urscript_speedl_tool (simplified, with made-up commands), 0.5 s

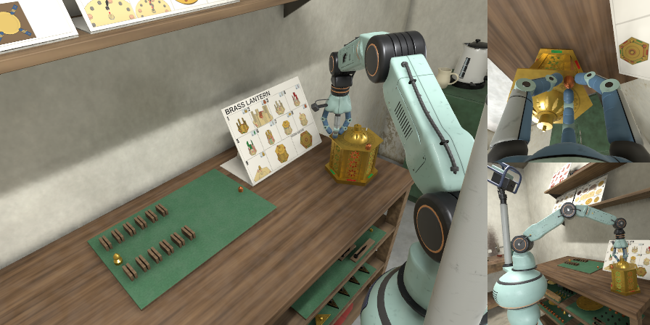R 301 620 1061, 1 100 0, 20 0 98, 24, tips 0 -20 147, 17 10 147, -17 10 147. Base. Camera 1587, -3 57 82, 100 5 0

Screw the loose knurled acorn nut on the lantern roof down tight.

speedl(in_tool([0.001, 0.001, 0.001, -0.01, 0.00, -2.19]), a=5)
rq_move(212)
set_thumb([0.000, 0.000, 0.000])
set_index([0.000, 0.000, 0.000])
set_middle([0.000, 0.000, 0.000])
set_base([0.000, 0.000, 0.000])
